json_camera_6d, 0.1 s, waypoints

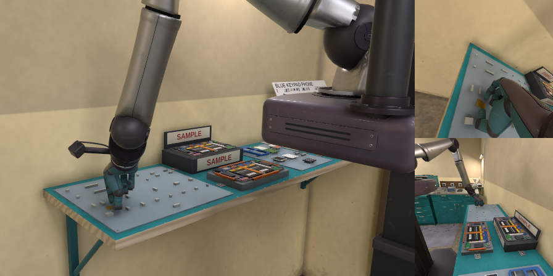R -222 165 887, -2 98 21, -42 -20 89, 12, tips 17 28 106, 17 66 108, 6 44 74, -10 40 66, -22 39 59. Base. Camera 355, 3 -98 -21
{"arm": {"position": [-0.222, 0.165, 0.887], "rotation": [-0.907, 0.067, -0.415, -0.420, -0.198, 0.886], "gripper": 0.012, "thumb": [0.017, 0.028, 0.106], "index": [0.017, 0.066, 0.108], "middle": [0.006, 0.044, 0.074], "ring": [-0.010, 0.040, 0.066], "little": [-0.022, 0.039, 0.059]}, "base": [0.000, 0.000, 0.000]}

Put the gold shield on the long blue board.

{"arm": {"position": [-0.221, 0.172, 0.889], "rotation": [-0.914, 0.059, -0.402, -0.405, -0.202, 0.892], "gripper": 0.012, "thumb": [0.017, 0.028, 0.106], "index": [0.017, 0.066, 0.108], "middle": [0.006, 0.044, 0.074], "ring": [-0.010, 0.040, 0.066], "little": [-0.021, 0.039, 0.059]}, "base": [0.000, 0.000, 0.000]}
